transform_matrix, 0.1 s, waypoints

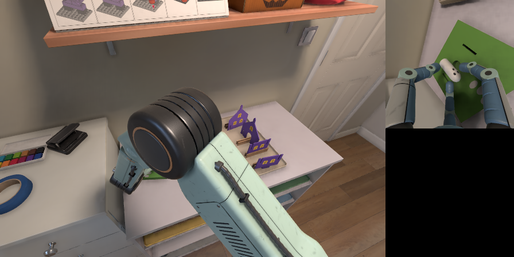R 544 229 44, 72 -19 -67, -65 17 -74, 44, tips 0 -30 146, 26 15 147, -26 15 147. Base. Camera 52 182 676, 67 -24 -70, -34 -94 0
matrix: -0.257 -0.647 0.718 0.544 -0.966 0.173 -0.191 0.229 0.000 -0.743 -0.669 0.044; gripper: 0.044; thumb: 0.000 -0.030 0.146; index: 0.026 0.015 0.147; middle: -0.026 0.015 0.147
base: 0.000 0.000 0.000

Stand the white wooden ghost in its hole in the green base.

matrix: -0.257 -0.646 0.718 0.543 -0.966 0.173 -0.191 0.230 -0.001 -0.743 -0.669 0.039; gripper: 0.043; middle: -0.026 0.014 0.147
